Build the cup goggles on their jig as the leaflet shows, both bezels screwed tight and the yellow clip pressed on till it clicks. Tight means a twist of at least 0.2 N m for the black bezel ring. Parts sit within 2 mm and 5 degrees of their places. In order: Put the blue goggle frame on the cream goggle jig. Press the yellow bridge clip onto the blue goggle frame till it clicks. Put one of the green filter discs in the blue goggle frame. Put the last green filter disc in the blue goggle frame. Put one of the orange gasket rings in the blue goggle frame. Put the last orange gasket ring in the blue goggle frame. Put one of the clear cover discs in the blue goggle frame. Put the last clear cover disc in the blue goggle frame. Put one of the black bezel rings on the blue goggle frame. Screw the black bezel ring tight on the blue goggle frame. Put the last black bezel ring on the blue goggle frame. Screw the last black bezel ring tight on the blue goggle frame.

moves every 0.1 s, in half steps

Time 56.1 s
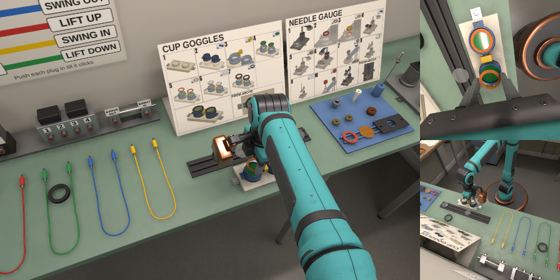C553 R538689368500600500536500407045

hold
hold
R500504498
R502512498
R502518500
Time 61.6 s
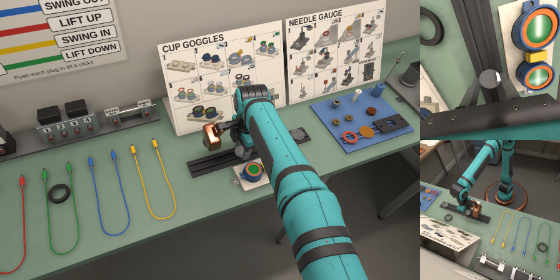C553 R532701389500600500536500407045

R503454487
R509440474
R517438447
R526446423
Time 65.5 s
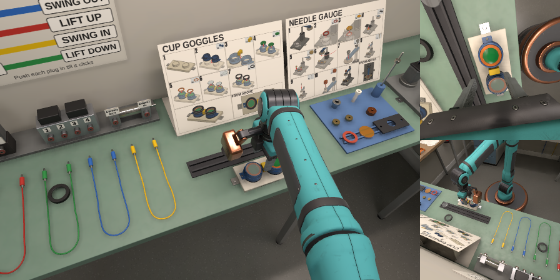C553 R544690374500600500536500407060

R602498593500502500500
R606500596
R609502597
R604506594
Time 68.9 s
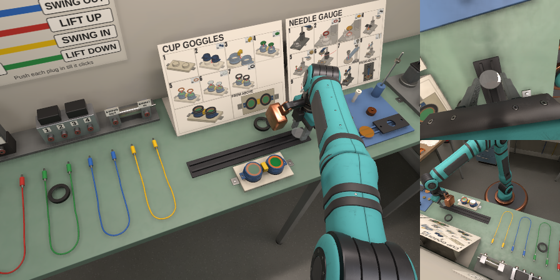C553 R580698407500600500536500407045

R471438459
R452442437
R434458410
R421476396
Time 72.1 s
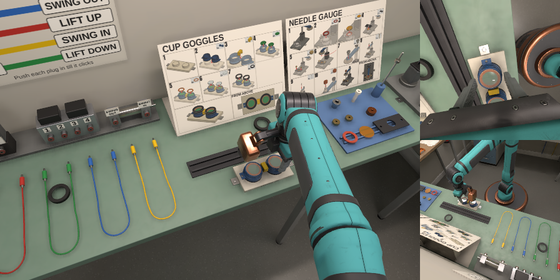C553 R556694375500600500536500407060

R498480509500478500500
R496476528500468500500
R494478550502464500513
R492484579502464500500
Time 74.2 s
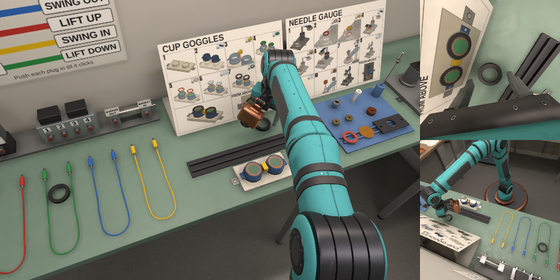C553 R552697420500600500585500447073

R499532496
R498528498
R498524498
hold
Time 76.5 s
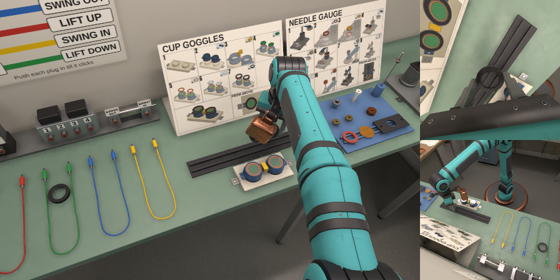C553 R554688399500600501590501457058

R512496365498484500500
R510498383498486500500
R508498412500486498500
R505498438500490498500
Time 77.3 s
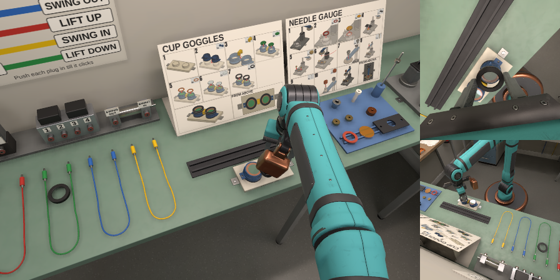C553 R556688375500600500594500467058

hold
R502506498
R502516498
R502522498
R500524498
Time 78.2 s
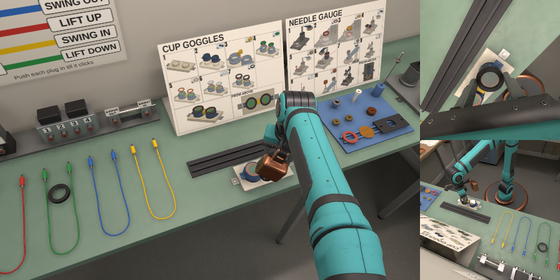C553 R556693375500600500594500467058

hold
hold
R500500498500500500514
R500500498500500500508
hold
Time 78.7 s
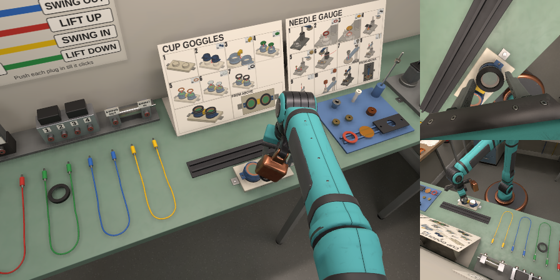C553 R556693375500600500594500467066

hold
R499496496
hold
R499494496500500500482
R499496496
hold
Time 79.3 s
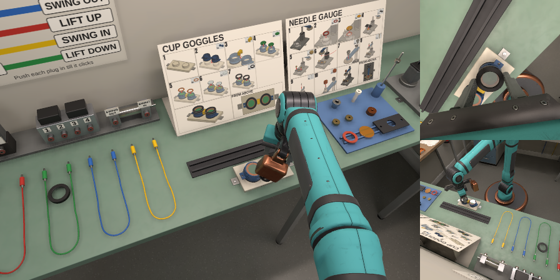C553 R556693375500600500594500467058

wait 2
R500500498
R500500498500524502500
R500500498500568502500
R500500498500610500500
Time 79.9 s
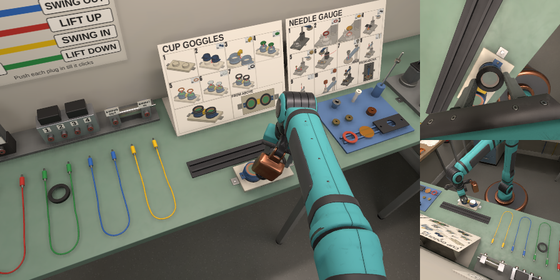C553 R556693375500600500587500451058

R498500498500638500500
R498500498500648500500
R498500498500652502500
R500500498500652502500
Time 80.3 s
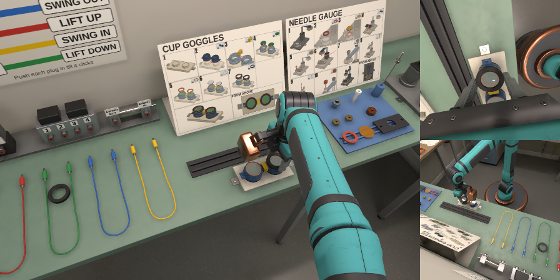C553 R556693375500600500527500404058

R499498496500652500500
R499498496500652500500
R499498496500654500500
R500498498500654500500
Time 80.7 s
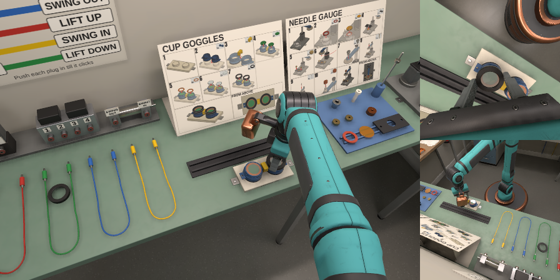C553 R556693375500600500448500414058

R500498498500654500500
R500498498500652500500
R500498498500652500500
R498498498500652500500
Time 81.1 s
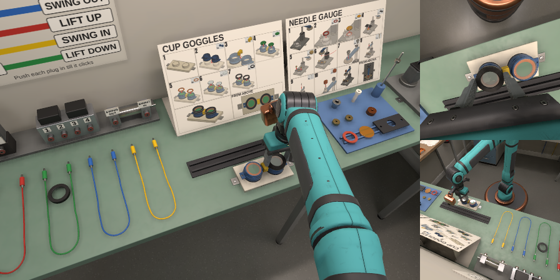C553 R556693375500600500402500479058

R498498498500654500500
R498498498500654500500
R500498498500654500500
R499498496500652500500
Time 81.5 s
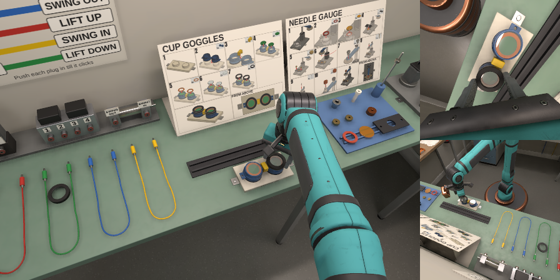C553 R556693375500600500418499558058

R500498498500652500500
R500498498500652500500
R498498498498654500500
R498498498498654500500
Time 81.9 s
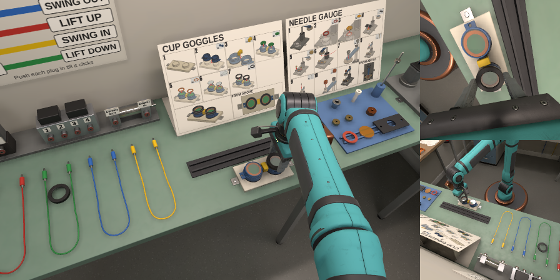C553 R556693375500600500487500599058

R498498498498654500500
R500498498500652500500
R500498498500652500500
R500498498500652500500
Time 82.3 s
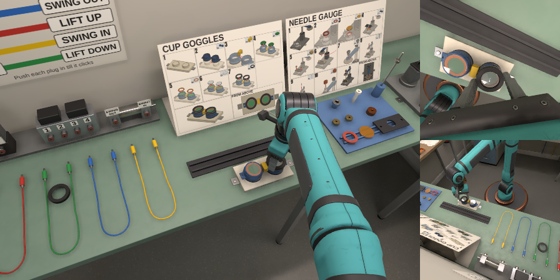C553 R556693375500600500563500577058

R500498498500654500500
R500496498500630500500
R500496498500586500500
hold
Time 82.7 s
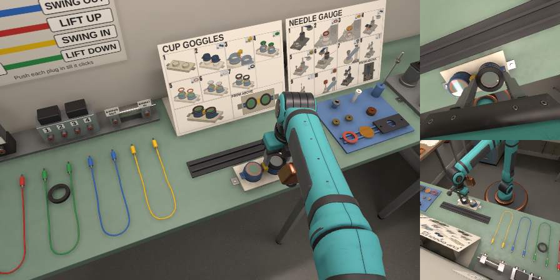C553 R556693375501600500597499523058

hold
R500498498500504502500
hold
hold
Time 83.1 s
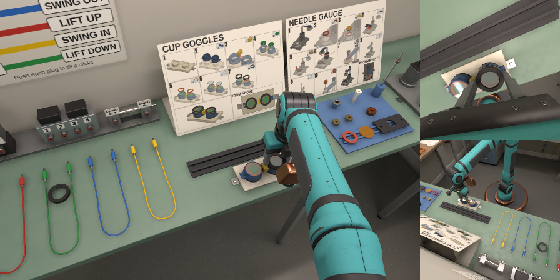C553 R556693375500600500598500520058

hold
R498496498500500500514
R498496498500500500508
hold
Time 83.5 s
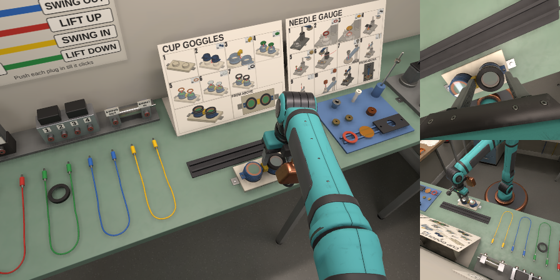C553 R556693375500600500598500520066

R499498496
R499498496500476500500
R500498498500434500500
R500498498500392500500
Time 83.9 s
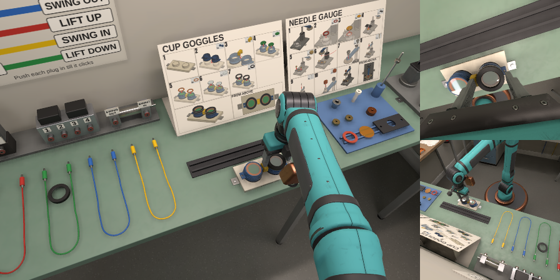C553 R556693375500600500593500536066

R500498498500366500500
R500498498500356500500
R500498498502352500500
R500498498502352500500
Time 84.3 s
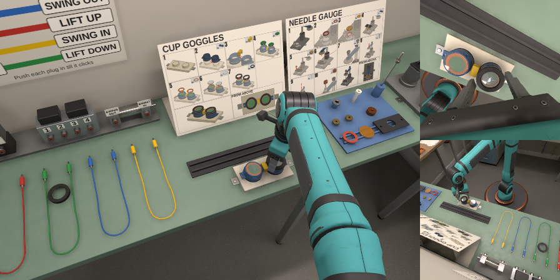C553 R556693375500600500542500591066

R500498498502352500500
R500498498500352500500
R500498498500352500500
R500498498500350500500
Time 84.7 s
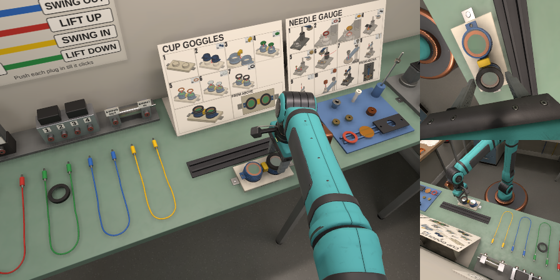C553 R556693375500600500465500594066

R500496498502350500500
R500496498502352500500
R500498498502352500500
R499498496500352500500
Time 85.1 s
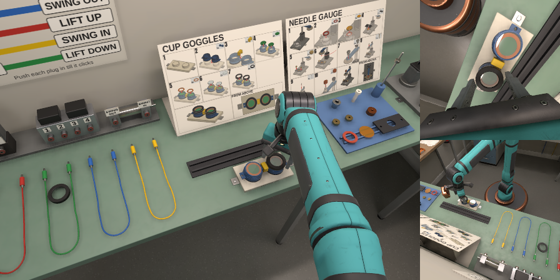C553 R556693375500600500408500540066

R501498496500352502500
R502498498500352502500
R502498498500352502500
R500498498500352500500
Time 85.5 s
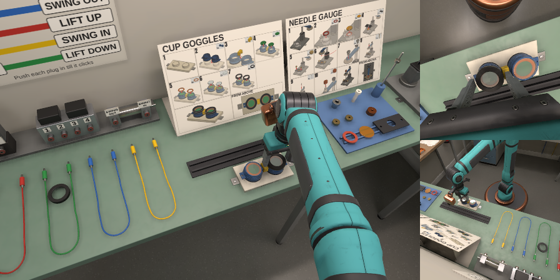C553 R556693375500600500407500462066

R500498498500352500500
R500496498500376500500
R500496498500418502500
hold
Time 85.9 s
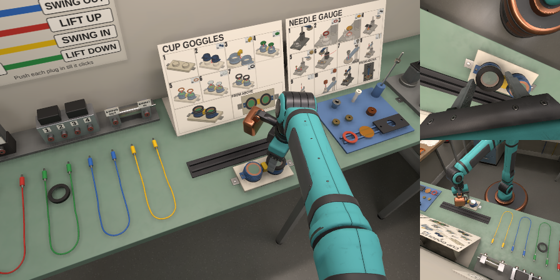C553 R556693375500600500447500415066

R500498498500486500500
hold
hold
R500498498500500500482
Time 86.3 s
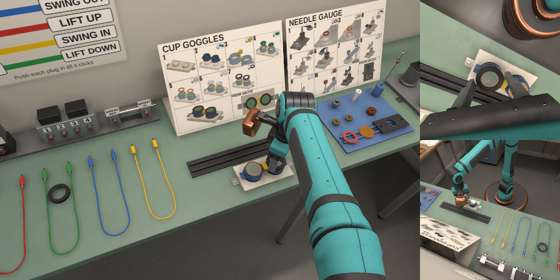C553 R556693375500600500450500413062

hold
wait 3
R500498498
R500500498500524500500
R500500498500566500500
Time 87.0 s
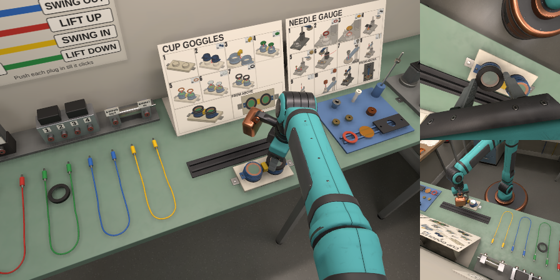C553 R556693375500600500446500416057

R500500498500608500500
R500500498500634500500
R500500498500644500500
R500500498500648500500
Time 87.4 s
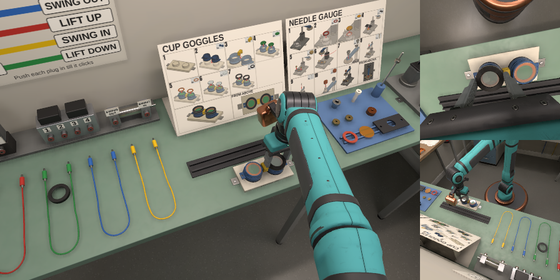C553 R556693375500600500405500469057

R499500496500650500500
R499500496500650500500
R499500496500650500500
R497500497500648500500
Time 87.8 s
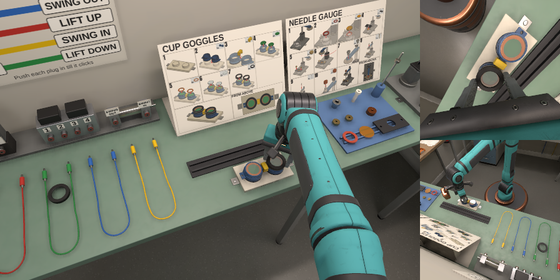C553 R556693375500600500412499547057

R497500497500648500500
R498498498498648500500
R498498498498650500500
R498498498498650500500
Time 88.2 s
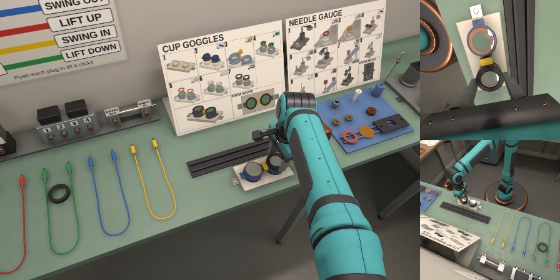C553 R556693375500600500471500596057

R497498497500650500500
R499498496500648500500
R499498496500648500500
R498498498498648500500
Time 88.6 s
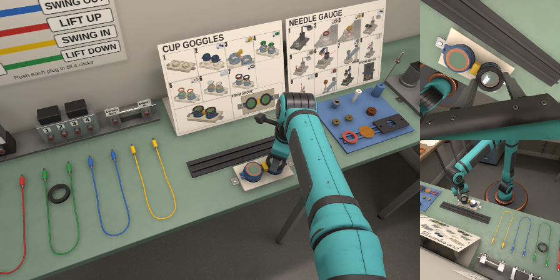C553 R556694375500600501549499587057

R498498498498648500500
R498498498498648502500
R500498498500626502500
R500498498500584502500
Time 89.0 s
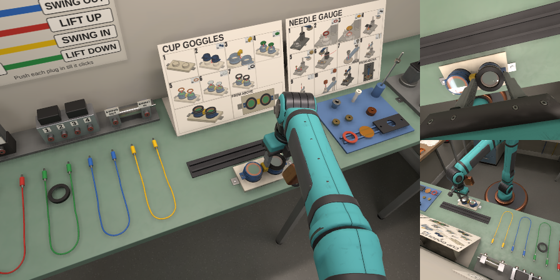C553 R556694375500600500595500531057

hold
hold
hold
hold
hold
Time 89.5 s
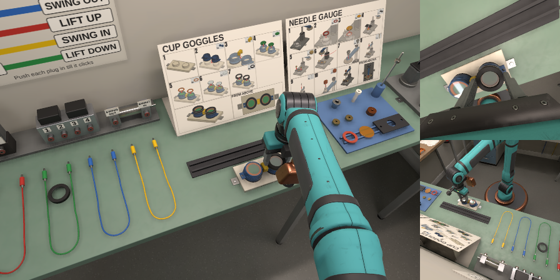C553 R556694375500600500598500520057

R498498498500500500514
R498498498500500500509
hold
hold
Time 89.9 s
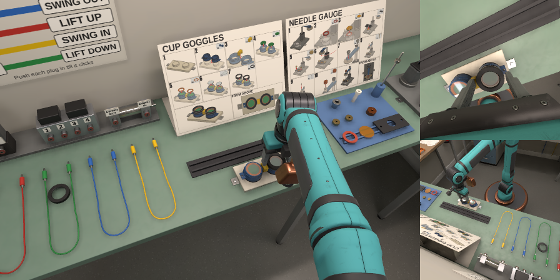C553 R556694375500600500598500520066

R500498498500476500500
R502498498500432500500
R502498498500388500500
R500498498500360500500
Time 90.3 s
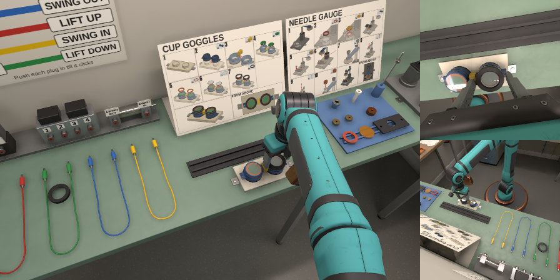C553 R556694375500600500585500553066

R500498498500350500500
R500498498502346500500
R499498496502346500500
R499496496502346500500
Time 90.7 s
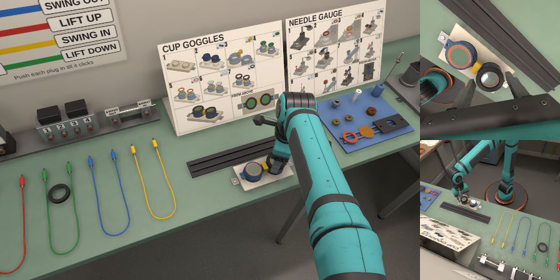C553 R556694375500600500529500596066

R499496496500346500500
R500496498500346500500
R500498498500346500500
R500498498502346500500
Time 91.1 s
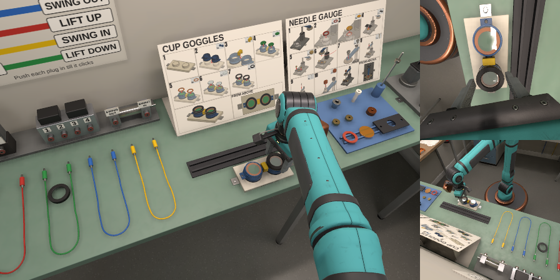C553 R556694375500600499450500586066

R500498498502346502500
R500498498502346502500
R500498498500346500500
R500498498500346500500
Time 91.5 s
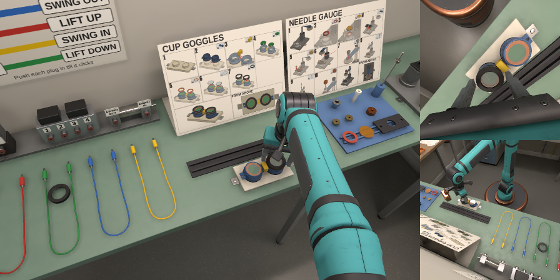C553 R556694375500600500401500511066

R500498498500346500500
R500498498500346502500
R500498498500346502500
R500498498500346502500
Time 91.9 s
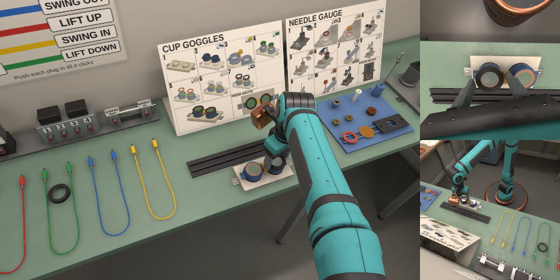C553 R556694375500600500418500442066

R500498498502346500500
R500496498502346500500
R500496498500346500500
R500496498500346500500
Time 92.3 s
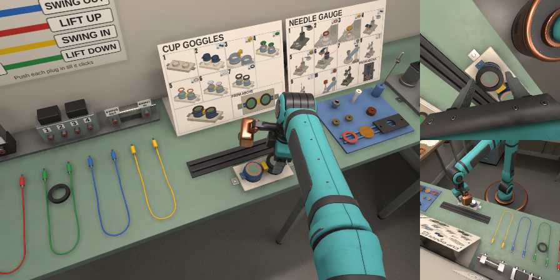C553 R556694375500600501487501401066

R500498498500346500500
R500498498500346500500
R500498498500346500500
R500498498500346500500
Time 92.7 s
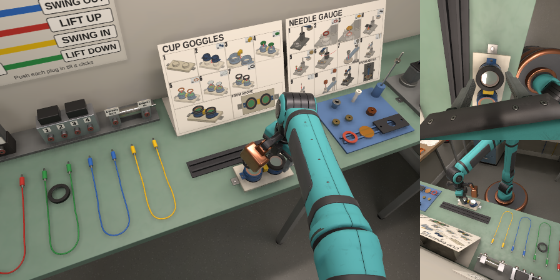C553 R556694375500600500572501431066

R500498498500370500500
R500498498500414500500
hold
hold
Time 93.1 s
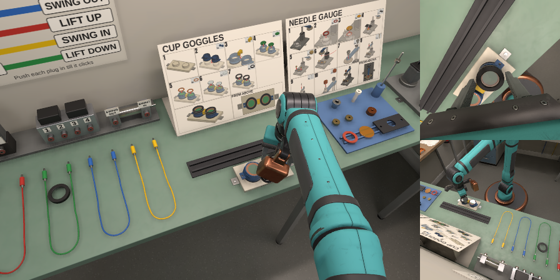C553 R556694375499600500595501470066

hold
hold
R500496498500500500482
hold
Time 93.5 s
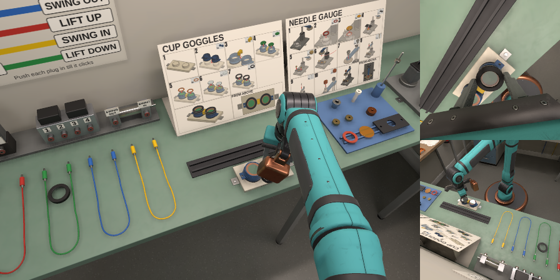C553 R556693375499600500596501472058

R500498498
R500498498
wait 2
R500500498500522500500
R500500498500562500500
R500500498500602500500
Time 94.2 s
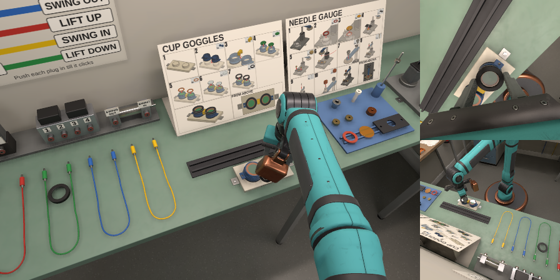C553 R556694375499600500593501463058

R500500498500626500500
R500500498500636500500
R500500498498638500500
R500500498498640500500
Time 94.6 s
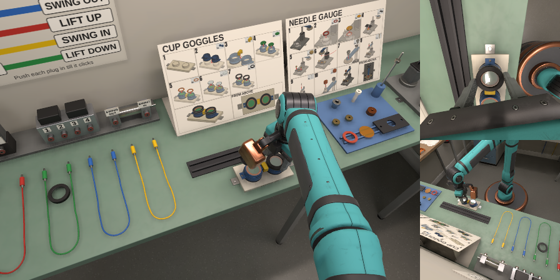C553 R556694375500600500548500412058

R500500498498640500500
R499500496500640500500
R499500496500640500500
R499500496500638500500
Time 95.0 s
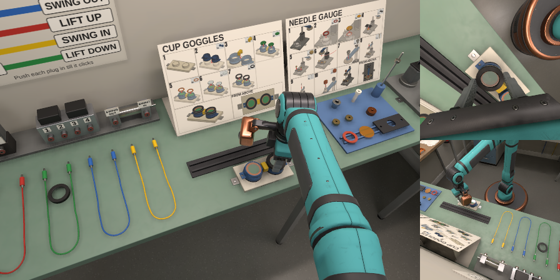C553 R556694375500600500484500401058

R500498498500638500500
R499498496500640500500
R499498496500640500500
R499498496500630500500
